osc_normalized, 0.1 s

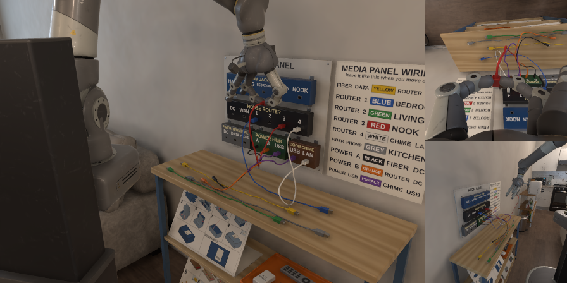R 374 -390 372, 17 -17 -97, 64 77 -2, 10, tips 0 -17 157, 30 126 156, 0 16 160, -30 126 156. Base. Camera -561 -465 582, 92 23 -33, 23 -97 -3

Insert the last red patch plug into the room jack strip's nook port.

[0.138, -0.039, -0.016, -0.017, -0.019, 0.048, 1.00, 0.000, 0.000, 0.000, 0.000, 0.000, 0.000, 0.000, 0.000, 0.000, 0.000, 0.000, 0.000, 0.000, 0.000, 0.000]
